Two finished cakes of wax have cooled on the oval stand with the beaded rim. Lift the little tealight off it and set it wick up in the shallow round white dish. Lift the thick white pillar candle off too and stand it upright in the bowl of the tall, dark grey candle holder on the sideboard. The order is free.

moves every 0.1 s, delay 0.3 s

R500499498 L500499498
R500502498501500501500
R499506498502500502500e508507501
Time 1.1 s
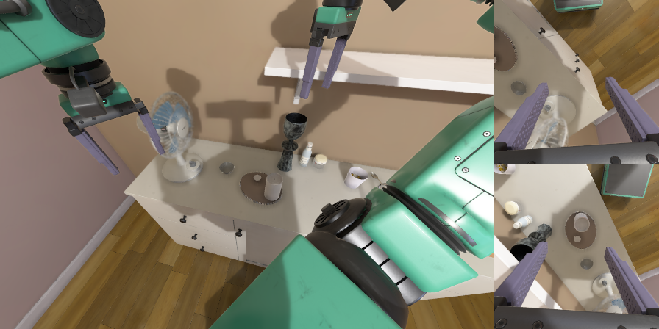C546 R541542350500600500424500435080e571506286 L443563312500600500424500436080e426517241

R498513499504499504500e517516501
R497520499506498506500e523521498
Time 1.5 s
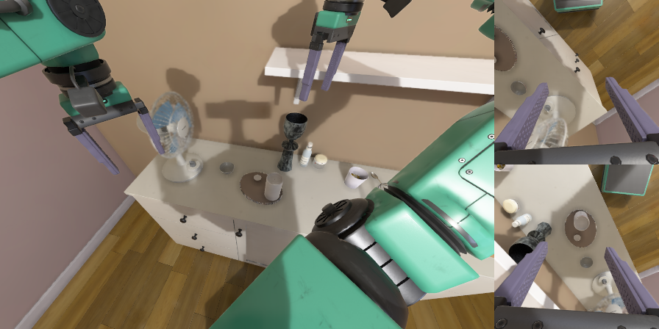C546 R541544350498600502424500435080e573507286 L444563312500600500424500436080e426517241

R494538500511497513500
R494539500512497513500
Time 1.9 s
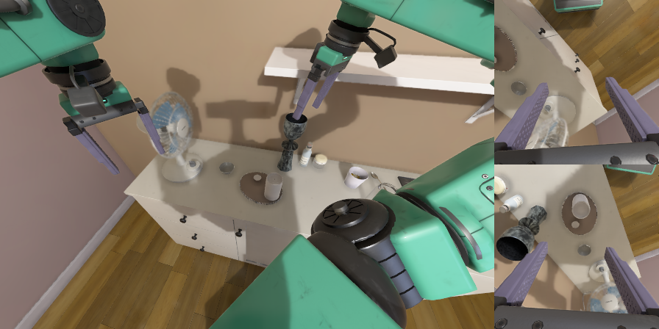C546 R539558351483597514427497432080e584518281 L444563312500600500424500436080e426517241

R494539500512497513500
R495539500512497513500
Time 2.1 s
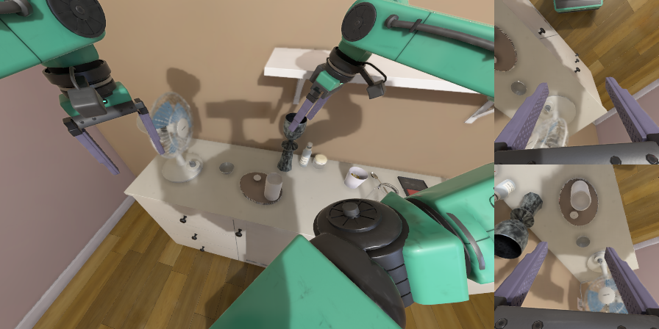C546 R538567352473594523429496430080e589523276 L443563312500600500424500436080e426517241

R495538500512497513500
R495537499512497513500
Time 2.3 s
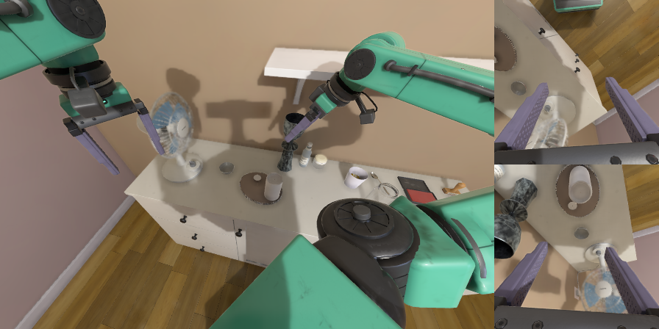C546 R536576352463588530431496428080e593530270 L443563312500600500424500436080e426517241

R495538499512497513500e502513488
R496538499512497513500e503517494
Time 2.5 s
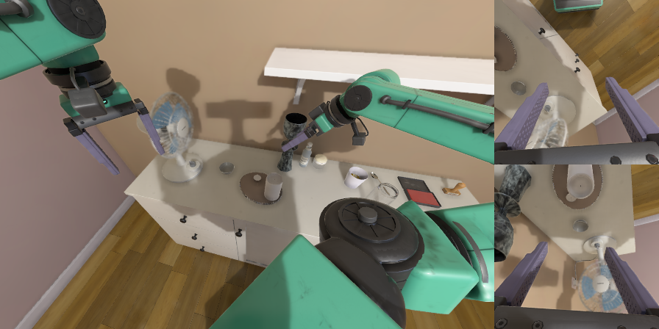C546 R535585352454581536433495426080e594533264 L443563312500600500424500436080e426517241

R497537500511498513500
R498538500511498513500e505538499
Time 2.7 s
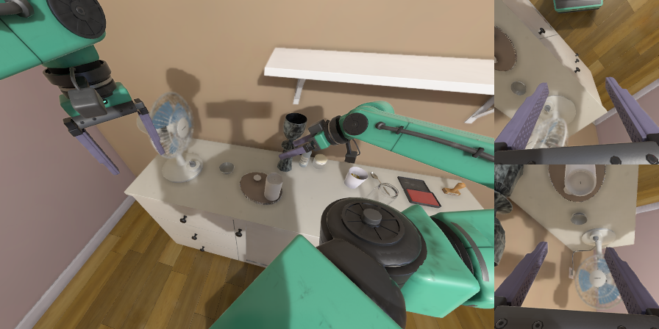C546 R534593353445572542436496423080e595537260 L443563312500600500424500436080e426517241

R499538498512497512500e502545496
R498538498512497511500e497551497
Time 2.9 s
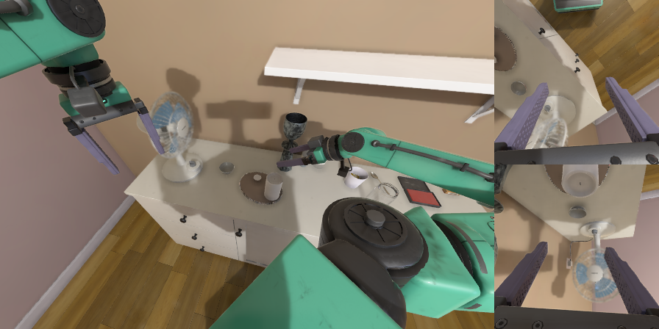C546 R533602353437562547438496421080e596541258 L443563312500600500424500436080e426517241

R498533498510497510500e493551496
R497527497508497509500e491541500
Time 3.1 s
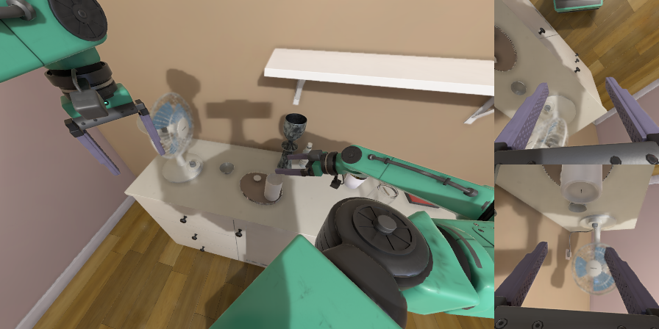C546 R532611353430550550440496420080e597550258 L443564312500600500424500436080e426518241

R498520497506498506500e493525503
R499513498504499504500e496513504
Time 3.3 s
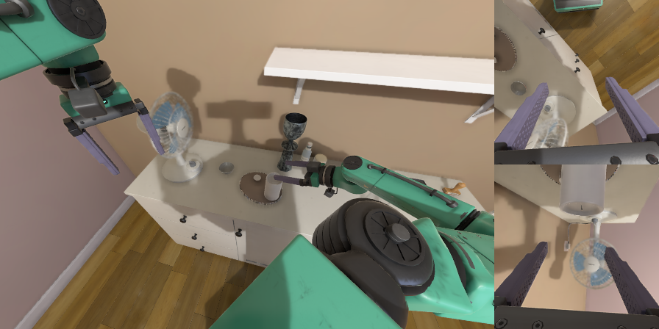C546 R532618353425539553442498419080e596561257 L443563312500600500424500436080e426517241

R500507498
hold
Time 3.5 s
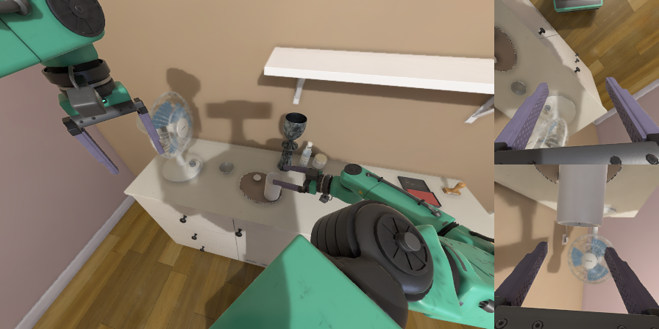C546 R531624353421531553444499417080e594571256 L443563312500600500424500436080e426517241

R500499499
hold
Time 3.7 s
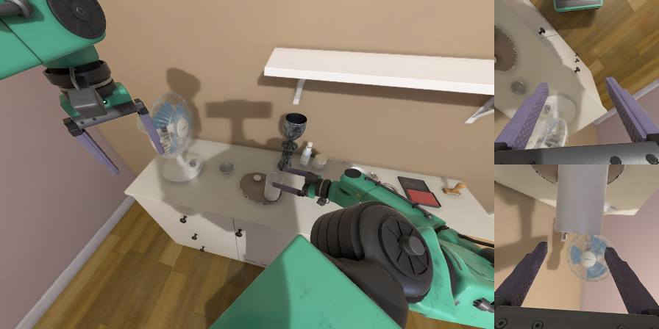C546 R531626353420527554444500417080e593574257 L443564312500600500424500436080e426517241

hold
hold
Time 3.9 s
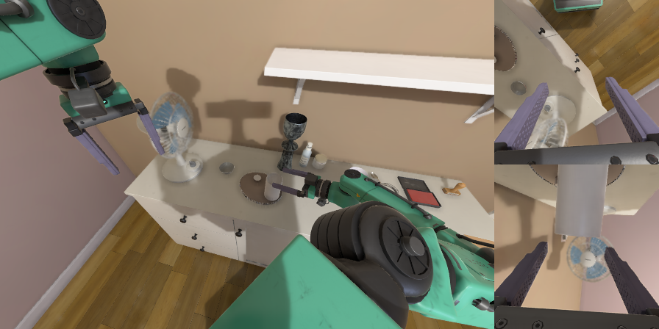C546 R531627353420528554444500417080e593575257 L443564312500600500424500436080e426517241

R500499498
R500498497
hold
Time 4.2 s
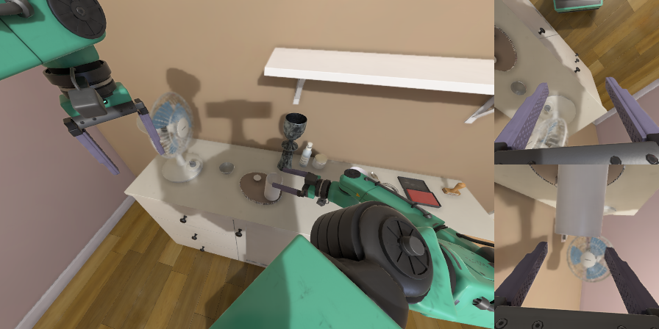C546 R531627353420528554444500417080e593574257 L443564312500600500424500436080e426517241

hold
R500500499
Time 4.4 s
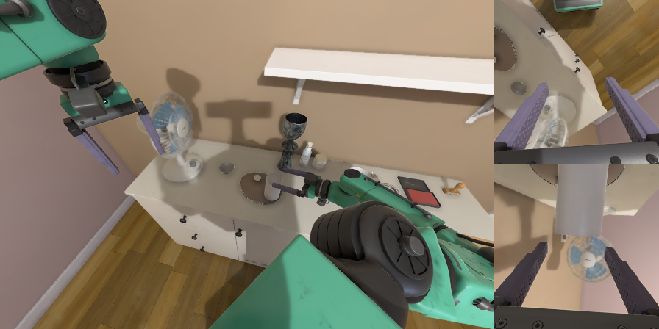C546 R531627353420528554444500417080e593574257 L443564312500600500424500436080e426517241

R498503501
R495507502
R493511503501500500500
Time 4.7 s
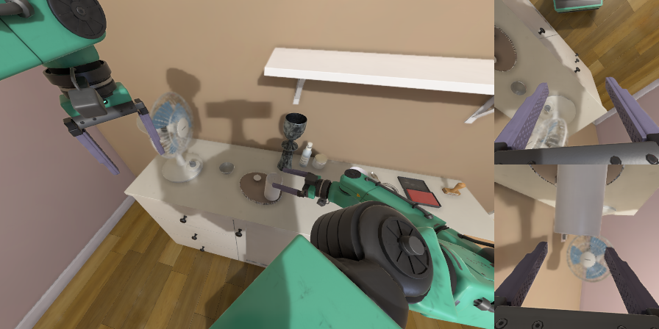C546 R531626353420528554444500417080e593574257 L443564312500600500424500436080e426517241

R493513504
R492514504
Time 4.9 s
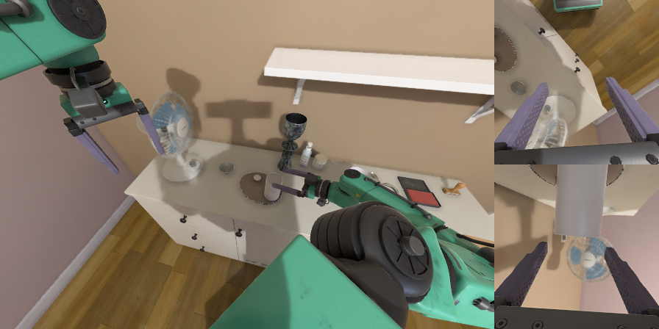C546 R531627353420528554444500417080e593575258 L443563312500600500424500436080e426517241

R492514503
R494512503
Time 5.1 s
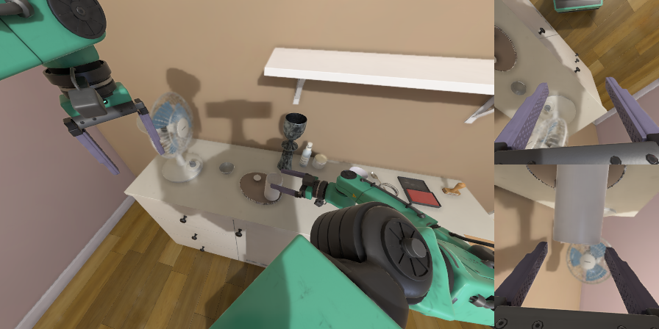C546 R529630354420527554444500417080e592577259 L443564312500600500424500436080e426517241

R496510502
R497505500500499500500
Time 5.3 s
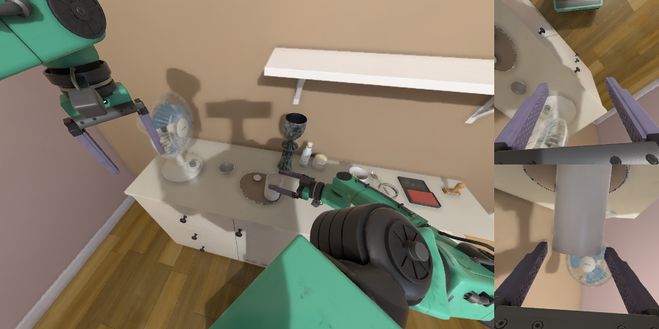C546 R528633355420527554444500417080e591579261 L443564312500600500424500436080e426517241

hold
hold
